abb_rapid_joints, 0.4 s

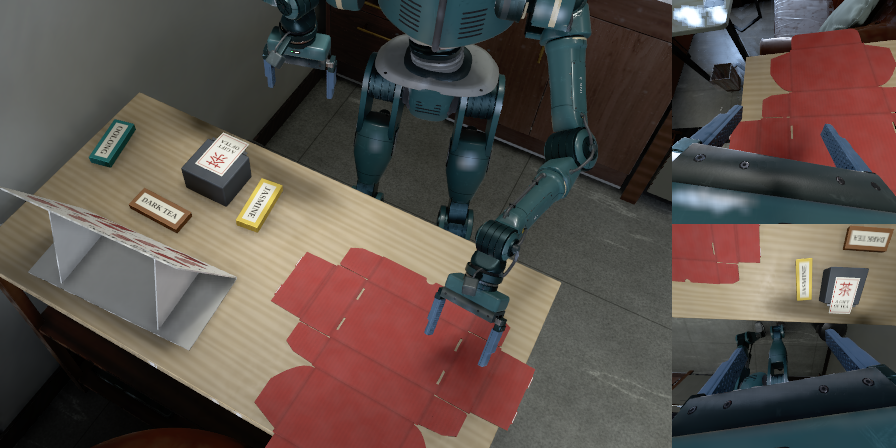R joints 118 63 -96 125 -68 98 -117, 340 -240 350, 0 0 -100, 0 -100 0, 110. L joints 53 18 -44 63 30 -55 -3, 712 160 141, 68 -13 -72, -44 -86 -26, 110. Torso joints 460. Base. Camera 1303 65 1314, -56 -13 -82, -25 97 1
T_ROB_R: MoveAbsJ [118.3,63.0,-96.0,125.4,-68.3,98.2,-116.7], vmax, fine, tool0;
T_ROB_R: g_MoveTo 110.0;
T_ROB_L: MoveAbsJ [52.6,17.9,-43.9,63.1,30.4,-55.4,-2.6], vmax, fine, tool0;
T_ROB_L: g_MoveTo 110.0;
Set_torso [459.8];
Set_base [0.0,0.0,0.0];

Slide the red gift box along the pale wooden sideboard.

T_ROB_L: MoveAbsJ [49.7,16.4,-39.2,59.4,35.6,-62.1,5.7], vmax, fine, tool0;
